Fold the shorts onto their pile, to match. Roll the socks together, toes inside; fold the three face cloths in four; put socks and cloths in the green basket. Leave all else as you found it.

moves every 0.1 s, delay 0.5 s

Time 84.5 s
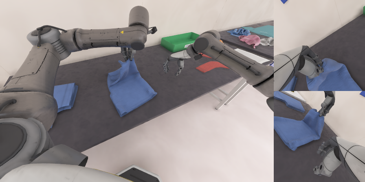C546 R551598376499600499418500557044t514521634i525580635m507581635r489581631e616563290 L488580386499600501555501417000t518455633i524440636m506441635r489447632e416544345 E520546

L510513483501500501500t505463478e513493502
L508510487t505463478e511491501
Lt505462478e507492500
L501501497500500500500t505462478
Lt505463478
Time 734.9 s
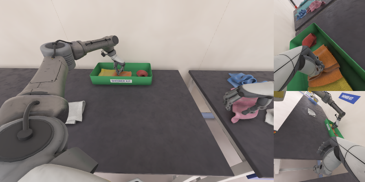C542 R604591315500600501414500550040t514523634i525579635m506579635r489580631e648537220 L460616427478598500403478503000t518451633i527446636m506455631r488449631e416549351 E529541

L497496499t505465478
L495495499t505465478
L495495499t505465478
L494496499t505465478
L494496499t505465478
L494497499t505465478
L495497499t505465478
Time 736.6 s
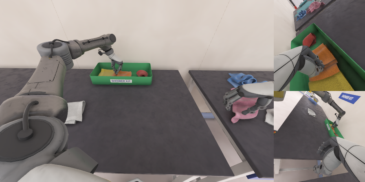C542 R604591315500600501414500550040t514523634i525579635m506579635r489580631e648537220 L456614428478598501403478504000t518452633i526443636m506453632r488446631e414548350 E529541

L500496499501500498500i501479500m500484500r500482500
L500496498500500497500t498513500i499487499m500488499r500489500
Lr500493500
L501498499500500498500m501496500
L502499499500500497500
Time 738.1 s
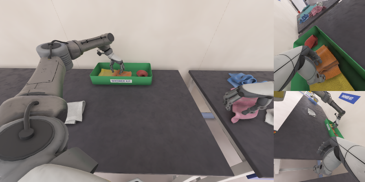C542 R604591315500600501414500550040t514523634i525579635m506579635r489580631e648537220 L457613428485599501401485504040t514478634i525421636m506421636r488421631e414549350 E529541

L500501499
L500500498
Le505499503
hold
hold
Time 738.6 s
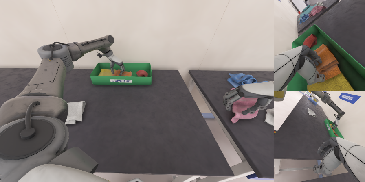C542 R604591315500600501414500550040t514523634i525579635m506579635r489580631e648537220 L457616428486599501401486504040t514478634i525422635m506421636r488421631e414551350 E529541

hold
L501498498500500501500t501496500i500502501m500504500r500504500
L501498498500500502500t501492500i500506501m500508500r500507500
L502498498t502490500i500509500m500511500r500510500
L502498498t501493500i500507500m500506500r500505500
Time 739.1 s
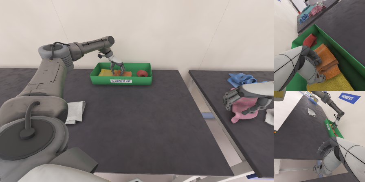C542 R604591315500600501414500550040t514523634i525579635m506579635r489580631e648537220 L457617428486599501401486504040t514478634i525422635m506421636r488421631e414551350 E529541

L502499498500500498500t501496500i500507500m500506500r500505500
L502499498500500495500t501496500i500505500r500504500
L501500499500500491500t501492498i500505499m500504499r500507500
L500501499500500489500t502477492i499513495m500508497r500508500
L499501499500500488500t503471488i498516494m500510496
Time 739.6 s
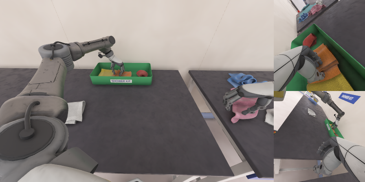C542 R604591315500600501414500550040t514523634i525579635m506579635r489580631e648537220 L458617428484599501401484504024t515469634i525428636m506430636r488429631e414550350 E529541

L499501499500500488500t501483493i499510496m500506497
L499501498499500488500t500492497i499506498m500502499r500502500
L501501498499500489500t499497499i499504499m500501500
L502500498500500491500t499500501i499502500r500502500
L503500499500499493500t499502501i500502500m500501500
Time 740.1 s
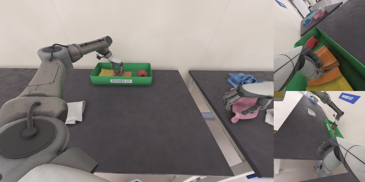C542 R604591315500600501414500550040t514523634i525579635m506579635r489580631e648537220 L459618428497600500400497504001t518456631i524439634m506437634r488438632e413553349 E529541

Lt499503501i500501500
L502499498500500499500m500500501r500501500
Lt499503501
L500499498i500499500
Lt499503501
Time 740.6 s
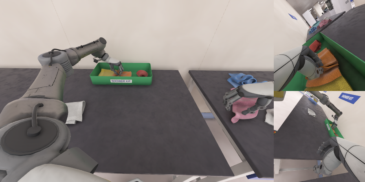C542 R604591315500600501414500550040t514523634i525579635m506579635r489580631e648537220 L460618428516599500401516504001t518456632i524438635m507439634r488441632e411557348 E529541

hold
Lt500498500i500501500
Lt501485495i499508498m500504498
Lt503471487i498516494m499508496
Lt505464480i497521490m499512494r500501500
Lt504465481i497521490
Lt504467481
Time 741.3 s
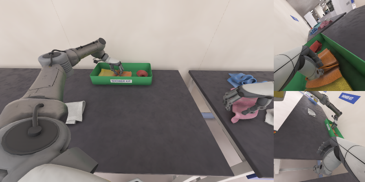C542 R604591315500600501414500550040t514523634i525579635m506579635r489580631e648537220 L460619428518598500402518503006t517461633i524438635m507439635r488442632e411558348 E529541

Lt504467481i497522490m500510495r500502500
Lt504467481m500511495
Lt504467481i498523489
Lt504467481r500501500
Lt504467481m498512495r500501500
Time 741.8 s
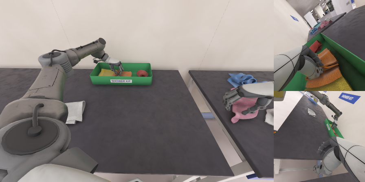C542 R604591315500600501414500550040t514523634i525579635m506579635r489580631e648537220 L460619428518598500402518503000t518454632i524440634m506442634r488443632e411558348 E529541

Lt504467481
Lt504467481i496522490r500501500
Lt504467481
Lt504467480r500501500
Lt504466480i495522489m500512494r500501500
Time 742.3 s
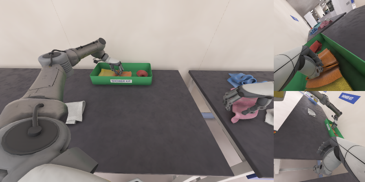C542 R604591315500600501414500550040t514523634i525579635m506579635r489580631e648537220 L460619428518598500402518503000t518453632i524441634m507442634r488445632e411558348 E529541

L500496499t504466480
L500493499500501500500t504466480
L500490499t504467481r500501500
L500489499500502500500t504467481
L498487499500503500500t504467481
L497486500500503500500t504467481
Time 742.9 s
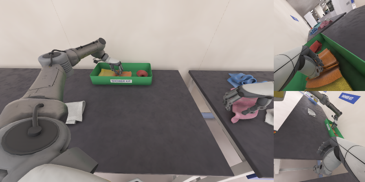C542 R604591315500600501414500550040t514523634i525579635m506579635r489580631e648537220 L460619428518598500402518503000t518452632i526442635m505443634r488446632e411558348 E529541

L495488501500504500500t504467481
L493490501500504501500t504467480
L492493501500503501500t504467480
L492496501500503500500t504467480
L492498500t504467480
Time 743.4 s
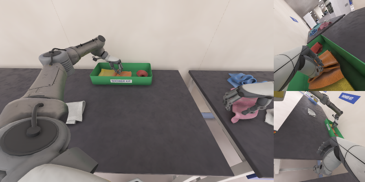C542 R604591315500600501414500550040t514523634i525579635m506579635r489580631e648537220 L460614428518598499402518506000t518451632i525442635m504444634r488447632e412557349 E529541

L494498499500502500500t504467480i495523488
Lt504467480
Lt504467480
L500499497t504467480
Lt504467480
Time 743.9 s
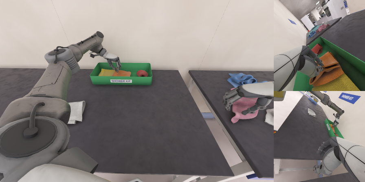C542 R604591315500600501414500550040t514523634i525579635m506579635r489580631e648537220 L456610429518598498402518512000t519451632i525441635m504444634r488447632e418556352 E529541

Lt504467480
Lt504467480i494523489
L500500498500500501500t504467480
L499502498501500502500t504467480
L499504498501500503500t504467480r500501500
L498505497501500503500t504467480m502511494
L499505497501500503500t504467480e504499501
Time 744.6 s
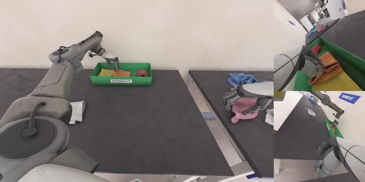C542 R604591315500600501414500550040t514523634i525579635m506579635r489580631e648537220 L455610430518598497403518514000t519451632i526442635m504444634r488447632e420556352 E529541

L498505498501500504500t504467480
L499503498t504467480m499512494
Lt504467480i494524488
L500500498500500501500t504467480
Lt504467480
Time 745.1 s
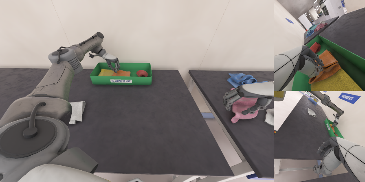C542 R604591315500600501414500550040t514523634i525579635m506579635r489580631e648537220 L454613430514599498402514514000t519450632i526442635m506444634r488448632e420556352 E529541

Lt504467480
Lt504467480
Lt504467480
L500498497t504467480
Lt504467480
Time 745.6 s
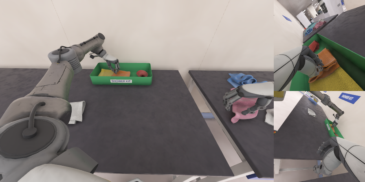C542 R604591315500600501414500550040t514523634i525579635m506579635r489580631e648537220 L453615430510599499402510514000t519450632i525441636m506444635r488448632e420556352 E529541

L500499497t504467480
Lt504467480
Lt504467480
Lt504467481
Lt502475486i496518491m500507495r500496500
Lt499498497i498502497m500495499r500491500
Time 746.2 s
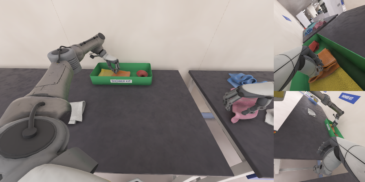C542 R604591315500600501414500550040t514523634i525579635m506579635r489580631e648537220 L453614430510600499401510514000t519450632i525441636m506444635r488448632e419556352 E529541

L499499498t497518502i500488499m500485500r500481500
L498499498500499501500t496524503i500486500m500484501r500485500
L497498498501499502500t496525503i500487500m500483501r501491499
L496498498501500503500t498512501i500494500m500493500r500494500
L495497498501500503500t500502500i500499500m500499500
L495497498501500504500
L494497498501500505500
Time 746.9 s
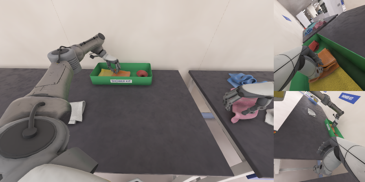C542 R604591315500600501414500550040t514523634i525579635m506579635r489580631e648537220 L453615430510600498401510514006t517457632i525435635m506435634r488435632e419556352 E529541

L493496498501500505500
L492495498501500505500
L493493498500500504500
L494489497500500504500
L496484497501500505500
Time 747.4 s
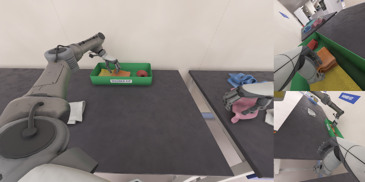C542 R604591315500600501414500550040t514523634i525579635m506579635r489580631e648537220 L450614430504600500401504514031t515473634i525426635m506426635r488426632e417555351 E529541

L499480494501500505500
L502479493
L502484494500500501500
hold
hold
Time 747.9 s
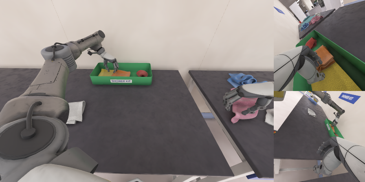C542 R604591315500600501414500550040t514523634i525579635m506579635r489580631e648537220 L446611429496600500401496513030t515473634i525426635m506426635r488426632e416552350 E529541

hold
L507499497501499502500
L513499497501498504500
L519499497501497505500e507495503
L522500497501496506500
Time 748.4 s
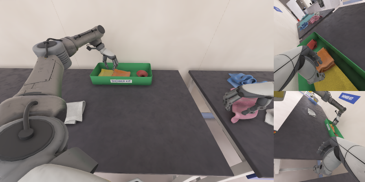C542 R604591315500600501414500550040t514523634i525579635m506579635r489580631e648537220 L446604428492600501401492513030t515473634i525426635m506426635r488426632e412548349 E529541

L523500497501496507500
L522500497501496507500
L521501497501496506500
L520503497500497506500
L520507498500498506500
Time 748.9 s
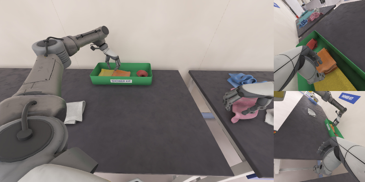C542 R604591315500600501414500550040t514523634i525579635m506579635r489580631e648537220 L452605428486599502402486510030t515473634i525426635m506426635r488426632e413546349 E529541

L519511498501499507500
L516515498501500506500
L512516498501500505500
L507517498500500503500
L503515499e510505503
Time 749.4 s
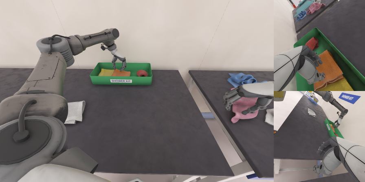C542 R604591315500600501414500550040t514523634i525579635m506579635r489580631e648537220 L462606427474597501404474504030t515473634i525426635m506426635r488426632e416545350 E529541

L501513499e507505502
L501508499
L500505498
hold
hold
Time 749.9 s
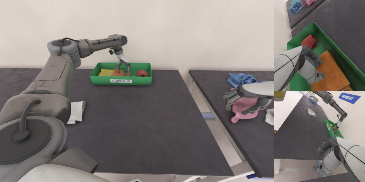C542 R603591315500600501414500550040t514523634i525579635m506579635r489580631e648537220 L468614427465594501406465503030t515473634i525426635m506426635r488426632e422547353 E529541

hold
Li501500501
Lm500499501
hold
Li500499500
hold
L501500499
L503500499500501500500i500498500
L505500499
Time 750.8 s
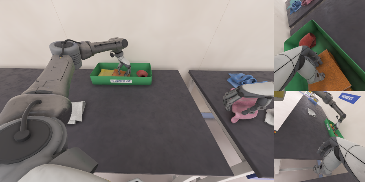C542 R604591315500600501414500550040t514523634i525579635m506579635r489580631e648537220 L468618427466594501406466503029t515473634i525427636m506427635r488426632e423549353 E529541

L508500499
L509500498
L510499498
L511499498
L511500498
L510500498i501497500m501498500
L510499499
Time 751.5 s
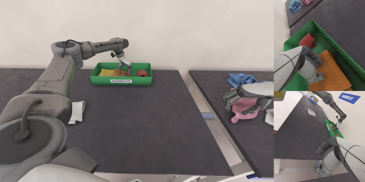C542 R604591315500600501414500550040t514523634i525579635m506579635r489580631e648537220 L470618427466594501406466504029t515473634i525427635m506427635r488426632e425549354 E529541

L509499499i501497501
L508499498i500497501m500498501
L506499498m500498501
L503497498
L501492499
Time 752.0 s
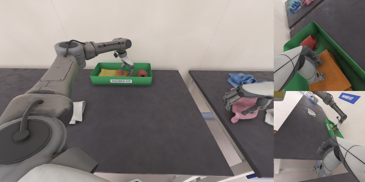C542 R604591315500600501414500550040t514523634i525579635m506579635r489580631e648537220 L475618427466594501406466504029t515473634i525427635m506427635r488426632e427550354 E529541

L500486499
L499481499m499499500
L497477498i500501500m499501500
L494474498i500502500
L492476499e501488498
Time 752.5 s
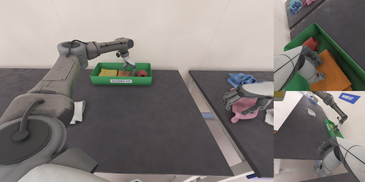C542 R603591315500600501414500550040t514523634i525579635m506579635r489580631e648537220 L478618426466594501406466504030t515473634i525426635m507426635r488426632e429550355 E529541

L493485499
hold
L500499499
hold
L499497498t500502500i500498499m500498499r500497500
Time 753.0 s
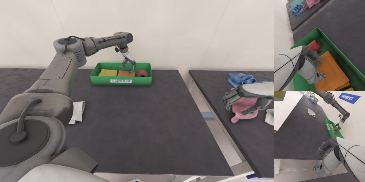C542 R603591315500600501414500550040t514523634i525579635m506579635r489580631e648537220 L477608426466594502406466504031t515473634i525425636m506425636r488426632e428546354 E529541

L494489494500497499500t499505500i500495499m500495499r500494500
L487480491501494498500i500496500m500496500
L479473486501491496500
L474473482500489495500t500501500
L470481479500487495500
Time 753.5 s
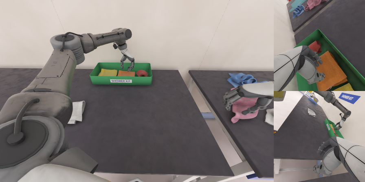C542 R604591315500600501414500550040t514523634i525579635m506579635r489580631e648537220 L476604427466594501406466504030t515473634i525426636m506426636r488426632e427543354 E529541

L469492477501485496500
L468498475501483496500
L467500472501482497500e458489469
L466499469501483497500
L465499467501483497500
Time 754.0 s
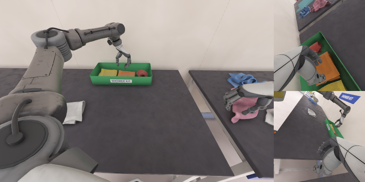C542 R603591315500600501414500550040t514523634i525579635m506579635r489580631e648537220 L468595421470595498405470492039t514477634i525422636m506422636r488420632e414538348 E529541

L465499467501482496500
L466499467501482497500
L467499468501483497500
L469499468501483497500
L471499469500482497500
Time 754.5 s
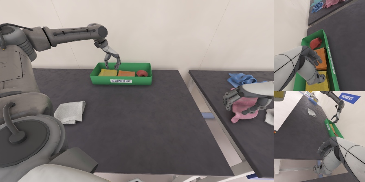C542 R604591315500600501414500550040t514523634i525579635m506579635r489580631e648537220 L452593408477597493410477464039t514477634i525422636m506422636r488420632e391532332 E529541

L472499471500482498500
L473500473500482499500
L475502474500481500500
L476504475500481500500e491494469
L476505475500481500500
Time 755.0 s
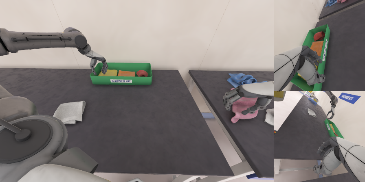C542 R604591316500600501414500550040t514523634i525579635m506579635r489580631e648537221 L435594392486599490424483437039t514477634i525422636m506422636r488420632e374527310 E529541

L477506476500481500500
L478508475500480500500
L479510475500480500500
L480511475500481500500
L481512475500481500500e498496478
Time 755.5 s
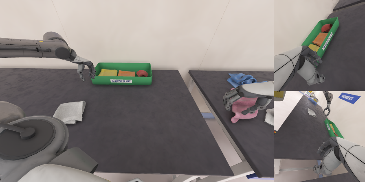C542 R604591316500600501414500550040t514523634i525579635m506579635r489580631e648537221 L422595378492599487450485415039t514477634i525422636m506422636r488420632e366521290 E529541

L481514474499481500500
L482519472499483500500
L484524471500486500500
L489527476500490500500
L494527484500494500500
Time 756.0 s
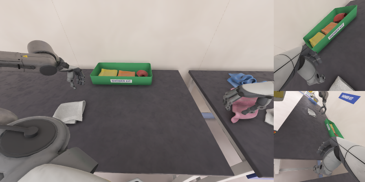C542 R604591316500600501414500550040t514523634i525579635m506579635r489580631e648537221 L410599366497599485482485403039t514477634i525422636m506422636r488420632e365517275 E529541

L497525492500497500500
L499520496
L499510498
hold
L500499499
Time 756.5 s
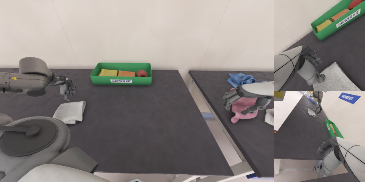C542 R604591316500600501414500550040t514523634i525579635m506579635r489580631e648537221 L402611352501599485510485402039t514477634i525422636m506422636r488420632e364516265 E529541

hold
hold
L500502500
L500504501499500500500
L500503501
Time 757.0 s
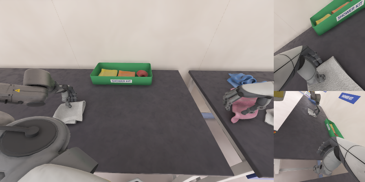C542 R604591316500600501414500550040t514523634i525579635m506579635r489580631e648537221 L401619350502599485512485402039t514477634i525422636m506422636r488420632e364518268 E529541

hold
hold
hold
hold
L500500499
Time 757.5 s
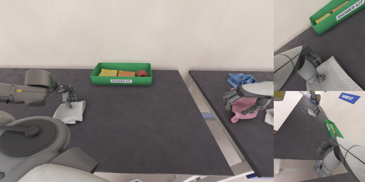C542 R604591316500600501414500550040t514523634i525579635m506579635r489580631e648537221 L401620351502599484512484402039t514477634i525422636m506422636r488420632e364518269 E529541

L500501499
L500502499
hold
L501501499
L501501498
L500502498
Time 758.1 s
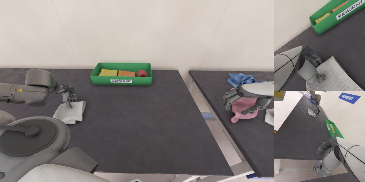C542 R604591316500600501414500550040t514523634i525579635m506579635r489580631e648537221 L401621351502599484512484402039t514477634i525422636m506422636r488420632e364518270 E529541

hold
hold
L500500499
L500501499
hold
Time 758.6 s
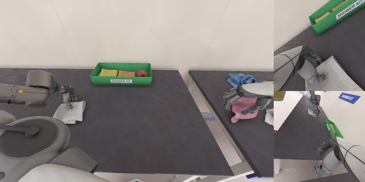C542 R604591316500600501414500550040t514523634i525579635m506579635r489580631e648537221 L401622351502599484512484402039t514477634i525422636m506422636r488420632e364518270 E529541

Lt500500501
L500500499
hold
hold
hold
L500500498t501495500i500504500m500504500r500504500
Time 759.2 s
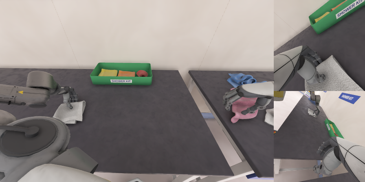C542 R604591316500600501414500550040t514523634i525579635m506579635r489580631e648537221 L401622351502599484512484402039t514477634i525422636m506422636r488420632e363519271 E529541

Lt501493500i500506500m500505500r500506500
Lm500505500
Lt501493500i500506500m500505500r500506500
L500501499t501493499i500506500m500505500r500506500
Lt501492499i500506500m500506500r500506500
Lt501496499i500506500m500506500r500506500
Li499506499m500506499r500506500
Li499507499m500506499r500506500
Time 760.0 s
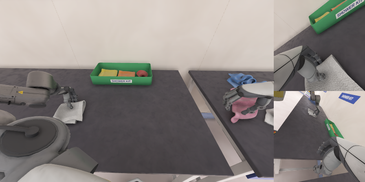C542 R604591316500600501414500550040t514523634i525579635m506579635r489580631e648537221 L401622350502599484512484402030t515474635i525427636m506427636r488426632e363519271 E529541

Li500506499m500506499r500506499
L500501499i500505500m500505500r500506499
Li500505500m500505500r500506500
Li500505500m500505500r500505500
Li500506500m500506500r500505500
